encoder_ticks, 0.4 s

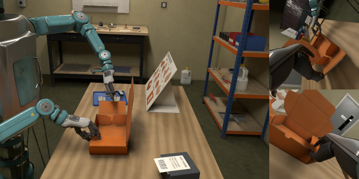R joints 0 23 -37 125 -22 -63 52, 410 -124 70, 32 10 -94, 95 -3 32, 8, tips 18 44 122, 14 90 126, 6 43 75. L joints 104 52 -133 103 -23 13 77, 477 183 132, 32 -14 -94, -10 98 -18, 46, tips 16 -6 124, 15 -90 125, 6 -44 74. Torso joints 358. Base. Camera 596 -995 657, 0 93 -38, 100 2 4
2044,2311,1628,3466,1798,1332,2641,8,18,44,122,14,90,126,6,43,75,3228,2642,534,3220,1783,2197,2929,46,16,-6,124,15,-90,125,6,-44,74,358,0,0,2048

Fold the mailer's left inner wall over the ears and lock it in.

2047,2311,1629,3463,1804,1330,2639,0,18,48,120,16,85,126,6,44,75,3080,2753,678,3064,1848,2456,2751,40,16,-9,124,15,-85,126,6,-44,75,357,0,0,2048
